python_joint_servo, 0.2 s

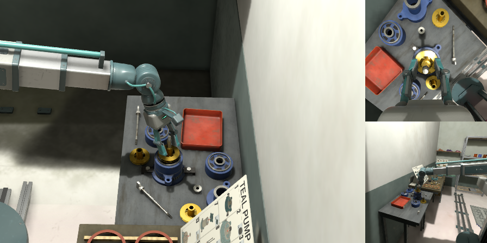R joints -5 79 97 97 -20 -65 -123, 755 -3 88, 29 -29 -91, -71 -70 0, 39. Torso joints 706. Base. Camera 745 -977 1252, 3 68 -73, 100 0 4
arm.servo_j([-0.096, 1.386, 0.097, 0.097, -0.351, -1.136, -2.147])
arm.gripper.move(0.039)
torso.move(0.706)
base.move(0.000, 0.000, 0.000)

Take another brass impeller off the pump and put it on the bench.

arm.servo_j([-0.096, 1.377, 0.097, 0.097, -0.351, -1.128, -2.144])
